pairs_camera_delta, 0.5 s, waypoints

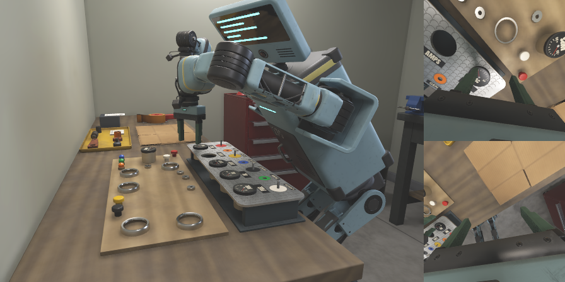R -111 -242 1317, 0 97 24, 7 -24 97, 110. L -79 -8 1039, 0 97 23, -79 -14 59, 70. Base. Camera 1152, 0 -97 -24

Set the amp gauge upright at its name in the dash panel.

R: position x=+0 y=+0 z=+0 | L: position x=-155 y=+8 z=+11 rotation rx=+0.6 ry=-0.1 rz=-0.2 | base forward=+0 left=+0 turn_left=+0.0
